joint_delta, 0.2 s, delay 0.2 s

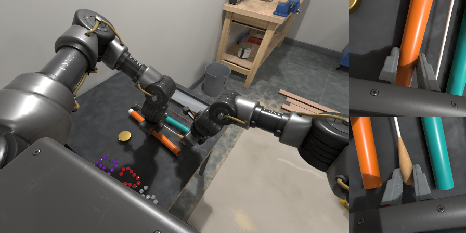R joints 76 -9 -99 78 -58 -14 -87, 462 167 37, 7 37 -93, 98 -19 0, 18. L joints 93 33 -129 118 -71 -25 71, 443 331 26, 15 27 -95, 96 -25 8, 27. Torso joints 790. Base. Head 29 51. Camera 118 37 640, 56 30 -77, 48 -88 0

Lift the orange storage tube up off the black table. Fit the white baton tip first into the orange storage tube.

R569593544565454561497491 L557503526524468557508491 B500500500
